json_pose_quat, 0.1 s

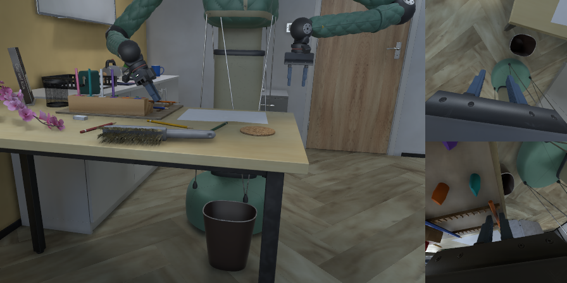R 526 -256 772, 0 52 -85, -100 1 0, 15. L 383 291 842, 0 0 -100, 0 -100 0, 46. Base. Camera 1739 190 958, -95 -17 -27, -18 98 2
{"right": {"position": [0.526, -0.256, 0.772], "rotation": [0.191, -0.678, 0.683, 0.191], "gripper": 0.015}, "left": {"position": [0.383, 0.291, 0.842], "rotation": [0.002, 1.000, 0.001, -0.002], "gripper": 0.046}, "base": [0.000, 0.000, 0.000]}

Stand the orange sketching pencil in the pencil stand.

{"right": {"position": [0.525, -0.257, 0.766], "rotation": [0.191, -0.678, 0.684, 0.190]}, "left": {"rotation": [0.003, 1.000, 0.001, -0.002]}}
